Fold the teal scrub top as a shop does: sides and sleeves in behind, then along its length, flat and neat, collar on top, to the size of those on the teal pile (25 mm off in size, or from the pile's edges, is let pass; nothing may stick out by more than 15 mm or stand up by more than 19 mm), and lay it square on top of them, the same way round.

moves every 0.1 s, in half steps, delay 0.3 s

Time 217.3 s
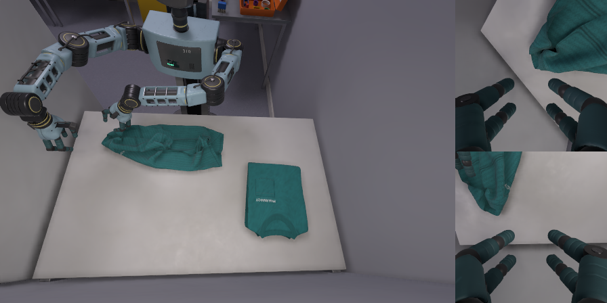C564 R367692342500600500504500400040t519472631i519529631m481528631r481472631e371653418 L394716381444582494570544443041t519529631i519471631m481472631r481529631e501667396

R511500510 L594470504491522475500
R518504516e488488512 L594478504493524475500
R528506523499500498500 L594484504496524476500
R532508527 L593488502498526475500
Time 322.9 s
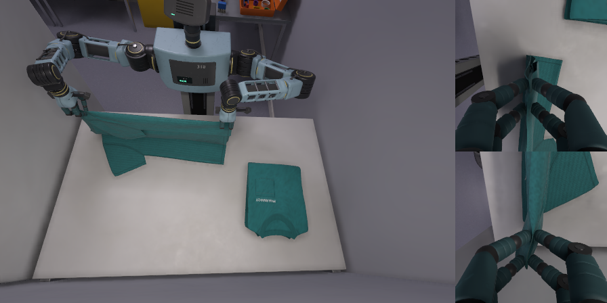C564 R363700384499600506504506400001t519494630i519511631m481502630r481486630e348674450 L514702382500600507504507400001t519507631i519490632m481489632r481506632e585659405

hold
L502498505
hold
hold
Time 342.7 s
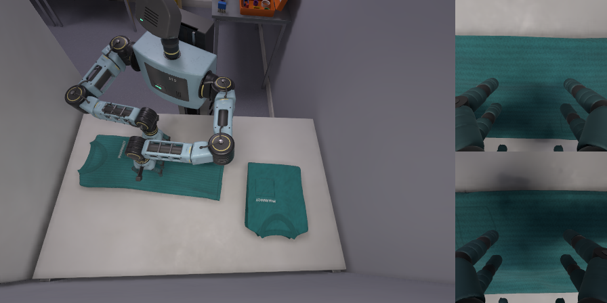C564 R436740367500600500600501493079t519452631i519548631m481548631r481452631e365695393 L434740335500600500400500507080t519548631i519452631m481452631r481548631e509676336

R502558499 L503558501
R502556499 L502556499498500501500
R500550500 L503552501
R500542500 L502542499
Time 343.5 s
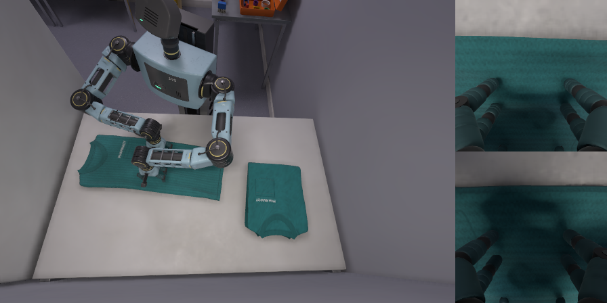C564 R437757366500600500600501493079t519452631i519548631m481548631r481452631e366702395 L434757334500600500400500507080t519548631i519452631m481452631r481548631e508684336

L501500502
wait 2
R501502502 L501500502
L501502502
hold
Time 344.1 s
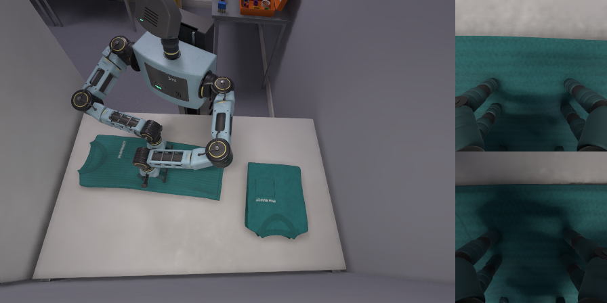C564 R437758366500600500600500493079t519452631i519548631m481548631r481452631e366703395 L434758334500600500400500507080t519548631i519452631m481452631r481548631e509684336

R499502503
hold
hold
hold
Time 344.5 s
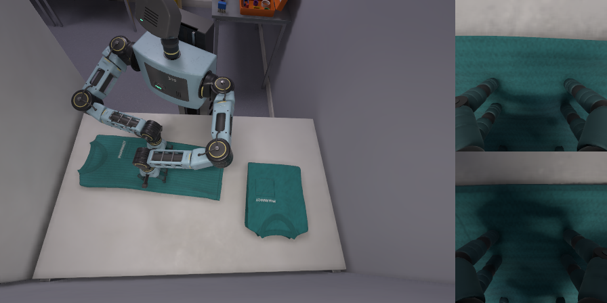C564 R437759366500600500600500493079t519452631i519548631m481548631r481452631e366703395 L434759334500600500400500507081t519548631i519452631m481452631r481548631e509684336

hold
R501500502 L501502502
R501502502
hold
L499502503
hold
Ri500501500
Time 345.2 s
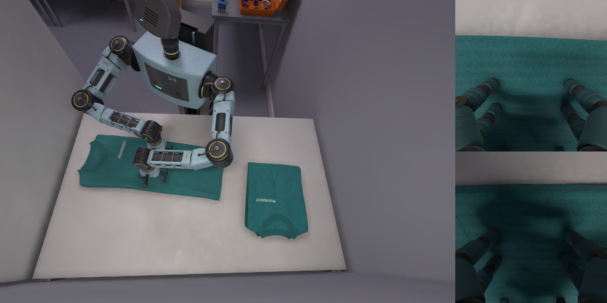C564 R437759366500600500600500493080t519452631i519548631m481548631r481452631e366703395 L434759334500600500400500507081t519548631i519452631m481452631r481548631e509684336

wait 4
R501502502 L501502502
R501504502i500501500
Li500500501
L501502502
Li500501501
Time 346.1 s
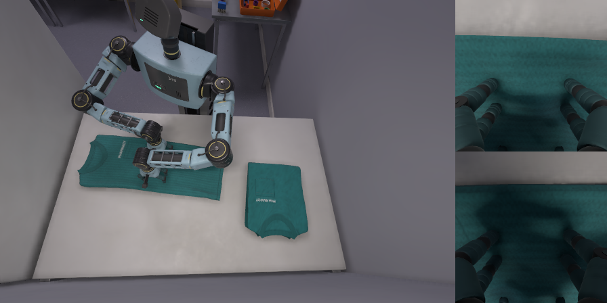C564 R437759366500600500600500493080t519452631i519548631m481548631r481452631e366703395 L434759335500600500400500507081t519548631i519451631m481452631r481548631e508685336

Rm500501500
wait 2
R499504503 L501504502
R499506503i500502500 L501506502r500501501
Lm500499501
Rr500499500 Lt499500500i500501499
R501504502500500500500t500499500
Lm500499500
Lt500499500r500500499
hold
Rt500505500i500495500m500495500r500505500 Lt500495500i500507500m500504499r500497499
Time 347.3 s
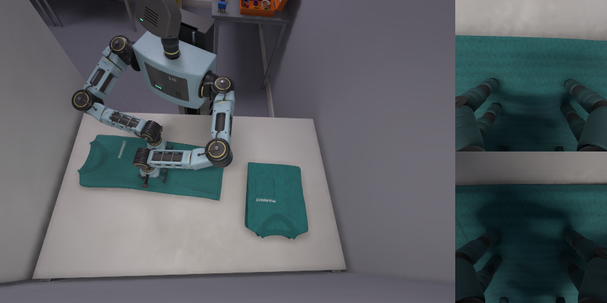C564 R437760366500600500600500493081t518451631i519548631m481548631r481452631e366703395 L434760334500600500400500507081t518548631i519452630m481452631r481548631e508685336

Lt500494500i500507501m500504500r500496500
Rt500505500i500495500m500495500r500505500 Lm500505500r500495500
Rt500506500i500494500m500494500r500506500 Lt500494500i500507500m500506500r500494500
Rt500506500i500494500m500494500r500506500 Lt500494500i500506500
Rt500506500i500494500r500506500 Lt500494500m500505500r500495500
Rt500506500i500494500m500494500r500506500 Lt500494500i500506500m500506500r500495500
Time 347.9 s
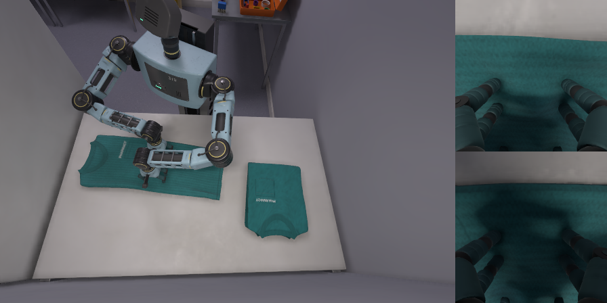C564 R437760366500600500600500493074t518456631i519545631m481545631r481455631e366703395 L434760335500600500400500507072t518544631i519456631m481455631r481544631e508685336

Rt500506500i500494500m500494500r500506500 Lt500494500r500495500
Ri500494500 Li500506500m500506500r500495500
Rt500505500m500495500r500505500 Lt500494500i500506500m500506500r500495500
Rt500505500i500494500m500495500r500505500 Lr500495500
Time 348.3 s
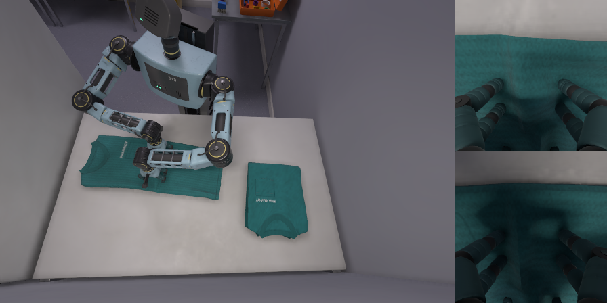C564 R437760366500600500600500493063t518461631i519541631m481540631r481461631e366703395 L434760335500600500400500507063t518539631i519460630m481459631r481539631e508685336

Rt500505500m500495500r500505500 Lt500495500i500505500m500505500r500495500
Rt500505500i500495500m500495500r500505500 Lt500495500i500505500m500505500r500495500
R498506501t500505500i500495500m500495500r500505500 Li500505500m500505500r500495500
Rm500495500 Lt500495500m500505500r500495500
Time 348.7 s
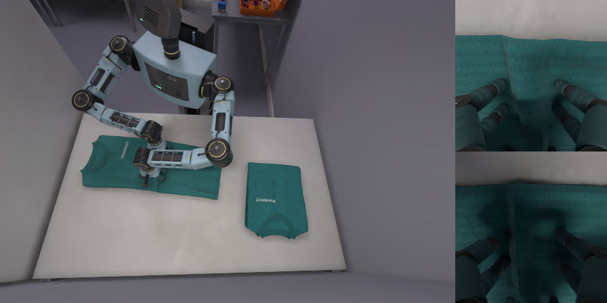C564 R437760366500600500600500493055t518465631i519536631m481536631r481465631e366703395 L434760335500600500400500507055t518535630i519463630m481463631r481535631e508685336

Rt500505500i500495500m500495500r500505500 Li500505500m500505500r500495500
Rm500501500 Lt500495500m500505500r500495500
Rt500504500i500496500r500504500 Lr500495500
Rt500504500i500495500r500504500 Lt500496500i500499500m500499500r500500501
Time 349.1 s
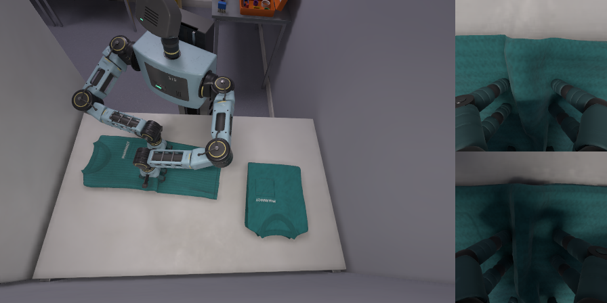C564 R437760366500600500600500493048t518469631i519533631m481532631r481469631e366703395 L434760335500600500400500507048t518531631i519467630m481467631r481530631e508685336

Rt500504500i500500501r500504500 Lt500496501i500498501r500501500
Rt500504500r500504500 Lt500496501
Rt500504500r500504500 Lt500496501
Rt500504500r500504500 Lt500495500
Rt500504500r500504500 Lt500494500
Rt500505499i500490498m500491499r500508498 Lt500494500
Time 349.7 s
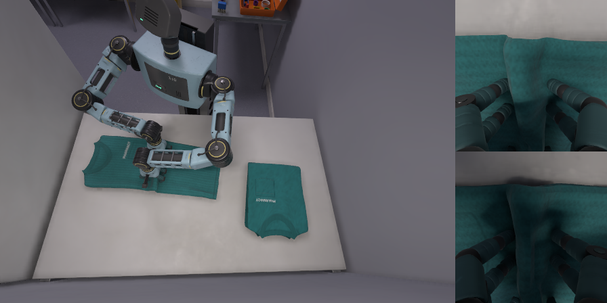C564 R436759366500600500600500493042t518474631i519532631m481533630r481474631e366703395 L434759335500600500400500507043t518526631i519467631m481467631r481528631e508685336

Rt500516495i500472492m500473493r500524491 Lt500494500
Rt500525489i500458482m500458483r500537481 Lt500494500
Rt500526487i500459479m500459480r500537478 Lt500494500
Rt500521490i500470483m500470483r500529482 Lt500494500
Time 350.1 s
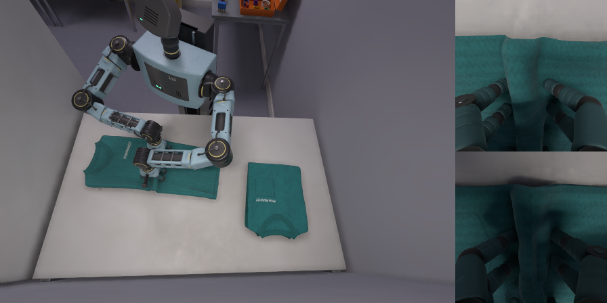C564 R437760366500600500600500493029t518481630i519526630m481526630r481482629e366703395 L434759335499600499400500507038t518521631i519467631m481467631r481529631e508685336

Lt500494500
Lt500494500
Rt500520490i500472483m500469482r500529481 Lt500494500
Lt500494500
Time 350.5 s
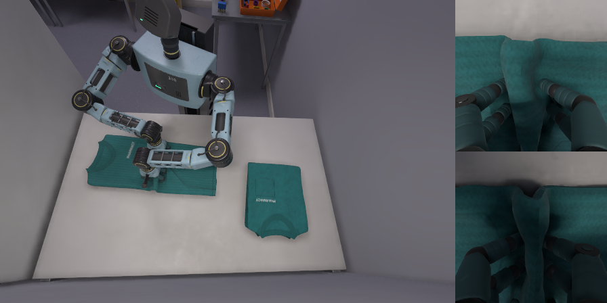C564 R436760366500600500600500493004t518490626i519511626m481514627r481493626e366703395 L434759335500600499400500507032t518515631i519467631m481467631r481528631e508685336

Ri500471483 Lt500494497i500510498m500509499r500491498
Rt500520489i500471482m500468481r500530480 Lt500484492i500528492m500527493r500473491
Rr500530479 Lt500476485i500543482m500542483r500460481
Rt500521489i500470481 Lt500476485i500541480m500540480r500462479
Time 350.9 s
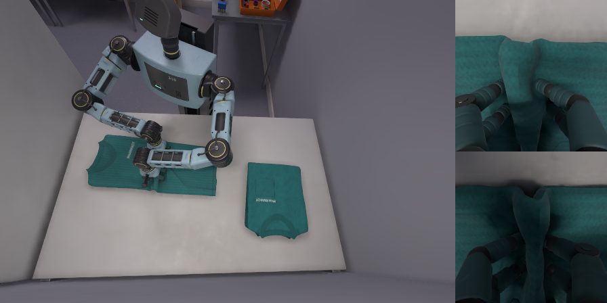C564 R436760366500600500600500493004t518491627i519511627m481514628r481493627e366703395 L434759335500600499400500507026t518509631i519468631m481468630r481527631e508685336

Rm500468480 Lt500479487i500534481m500528484r500475485
Lt500478487m500527485r500477486
hold
Rt500521488r500531478 Li500535481r500477485
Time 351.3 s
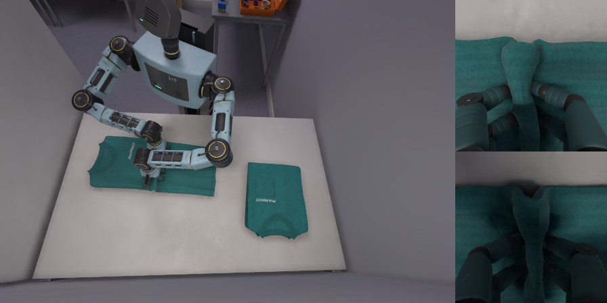C564 R437760366500600500600500493004t518491628i519511627m481514628r481493627e366703395 L434760335500600500400500507004t518501628i519481628m481487627r481506625e508685336

Lt500478486m500528483r500476484
Li500536480
hold
Lt500477485
Rm500467479
Lm500529483r500475484
hold
Li500537479
Lm500529482r500475483
Lt500477485
hold
Lm500530482
hold
Li500537478
hold
R501500502 L500500500
R501492502e500488500 L500492500e498488501
R501480502e500476500 L500480500e498476501
R501466502e500460500 L501466502m500530481e498462501
R501450502e500450500 L501450502t500477484r500474482e500450500
R501436502e499442498 L502436504e500442500
